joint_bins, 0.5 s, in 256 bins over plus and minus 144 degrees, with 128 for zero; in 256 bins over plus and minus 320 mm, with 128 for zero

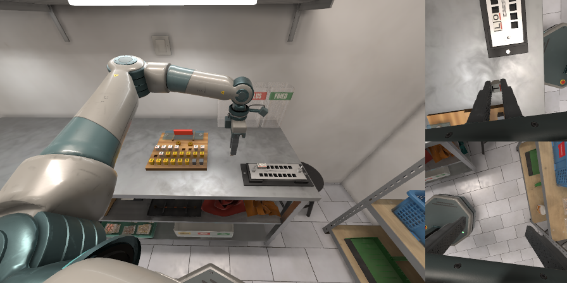R joints 31 106 -12 127 -67 97 -147, 338 -499 237, 0 0 -100, 0 -100 0, 128. L joints 104 32 -102 107 -80 83 6, 571 133 118, 0 1 -100, -92 -40 0, 20. Torso joints 616. Base. Head 24 41. Camera 131 33 550, 69 31 -66, 41 -91 0

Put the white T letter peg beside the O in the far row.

128 128 128 128 128 128 128 255 125 113 128 114 128 127 129 0 128 128 128 128 128 128
